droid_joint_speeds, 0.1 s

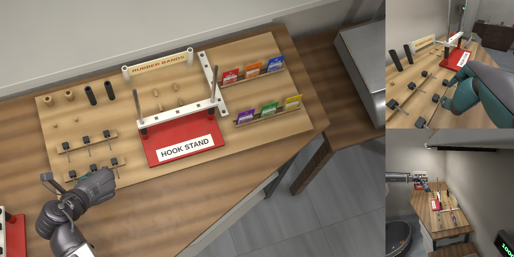R joints -13 81 31 -49 -67 127, 662 -3 78, 54 -1 -84, 1 -100 2, 10, tips 15 27 122, 15 68 123, 6 36 87, -9 31 78, -18 32 70. Torso joints 636. Camera 230 -79 1324, 33 -15 -93, -39 -92 1

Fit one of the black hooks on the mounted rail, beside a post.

[-0.11, -0.15, 0.022, -0.25, 0.04, 0.67, 0.89, 0.000, 0.000, 0.000, 0.000, 0.000, 0.000, 0.000, 0.000, 0.000, 0.000, 0.000, 0.000, 0.000, 0.000, 0.000, 0.000]
